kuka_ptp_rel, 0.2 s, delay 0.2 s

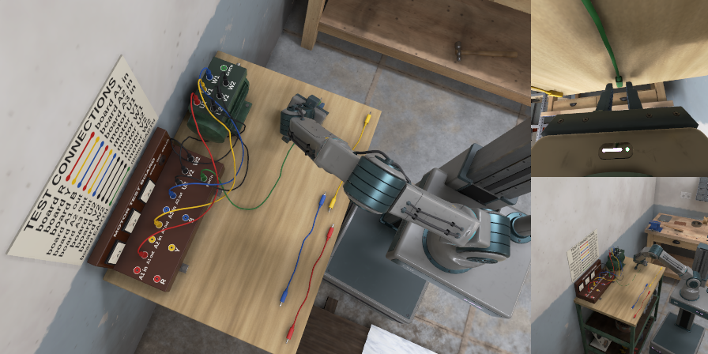R joints 70 53 -36 96 -28 41 -66, -144 -531 24, -72 6 -70, -8 -100 0, 23. Torso joints 497. Base. Camera 440 -411 1171, -25 -12 -96, -49 87 2

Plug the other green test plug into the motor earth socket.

PTP_REL {A1 0.06, A2 0.07, A3 0.02, A4 -0.04, A5 0.01, A6 -0.04, A7 0.00}
